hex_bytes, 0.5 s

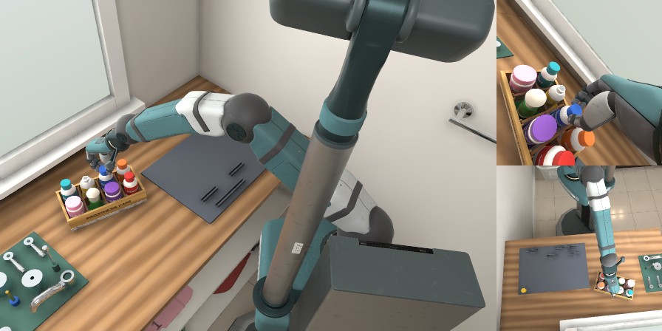R -329 902 747, 0 100 0, -89 0 45, 18, tips 15 30 124, 24 63 125, 7 64 125. Base. Camera 1013, 8 75 66, 99 -11 0

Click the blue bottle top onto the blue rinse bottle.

7FF7FE885800800800F7F800800800800800800800800800800800800
